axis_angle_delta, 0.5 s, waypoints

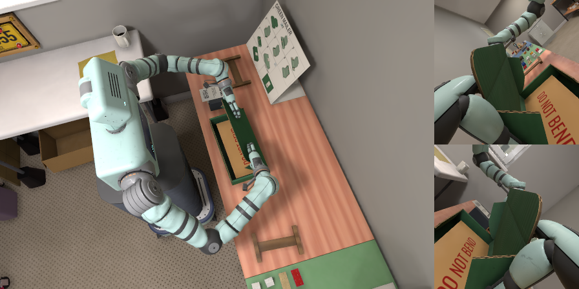R 440 -120 1018, 4 44 -90, 7 89 44, 81, tips 13 -14 102, 15 92 103, 4 90 105. L 431 117 1017, 8 -44 -90, -14 89 -44, 81, tips 13 13 102, 15 -91 103, 3 -90 105. Base. Camera 237 -521 2202, 6 39 -92, 96 -28 -5

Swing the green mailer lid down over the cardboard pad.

right position: -2.6 -0.3 -4.4; rotation: -0.92 0.17 0.35 5.5; gripper: 7.4; thumb: 0.0 1.1 0.3; index: 0.4 -0.4 0.2; middle: 0.0 0.0 0.0
left position: -2.6 -0.1 -4.4; rotation: 0.91 0.27 -0.33 5.5; gripper: 7.5; thumb: 0.0 -1.0 0.3; index: 0.6 0.3 0.2; middle: 0.0 0.0 0.0
base: 0.0 0.0 0.0
